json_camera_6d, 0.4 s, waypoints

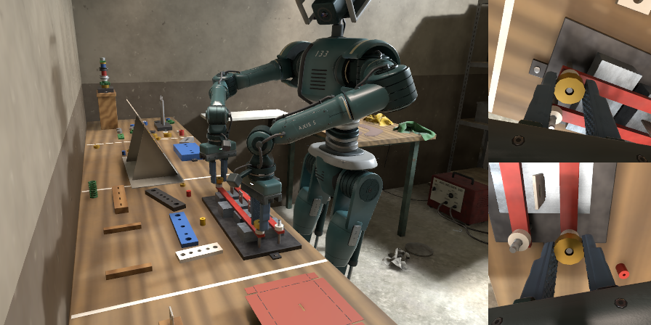R -83 52 1211, 0 95 30, -82 17 -54, 27. L 38 148 911, -1 95 30, -50 -27 83, 28. Base. Camera 1344, 1 -95 -30
{"right": {"position": [-0.083, 0.052, 1.211], "rotation": [0.567, 0.246, -0.786, -0.823, 0.170, -0.541], "gripper": 0.027}, "left": {"position": [0.038, 0.148, 0.911], "rotation": [-0.867, 0.147, -0.477, -0.499, -0.265, 0.825], "gripper": 0.028}, "base": [0.000, 0.000, 0.000]}

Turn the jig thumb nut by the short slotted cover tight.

{"right": {"position": [-0.082, 0.053, 1.209], "rotation": [-0.277, 0.288, -0.917, -0.961, -0.083, 0.265], "gripper": 0.000}, "left": {"position": [0.039, 0.148, 0.911], "rotation": [-0.924, -0.121, 0.364, 0.383, -0.277, 0.881], "gripper": 0.000}, "base": [0.000, 0.000, 0.000]}
